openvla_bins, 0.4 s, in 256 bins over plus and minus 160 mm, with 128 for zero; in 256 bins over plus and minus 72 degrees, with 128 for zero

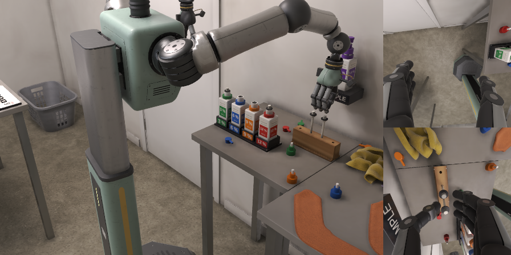R 490 -79 1497, -6 90 42, -77 22 -59, 25, tips 0 -22 145, 23 20 146, 0 20 147, -23 20 146. L -17 -400 1890, 3 88 48, 48 41 -78, 126, tips 0 76 145, 23 -74 147, 0 -74 147, -23 -74 147. Base. Camera 1720, -3 -87 -48

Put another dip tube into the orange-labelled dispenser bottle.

133 129 127 128 128 128 49 128 128 128 128 128 128 128 128 128 128 128 128 128 128 128 128 128 128 255 128 128 128 128 128 128 128 128 128 128 128 128 128 128 128
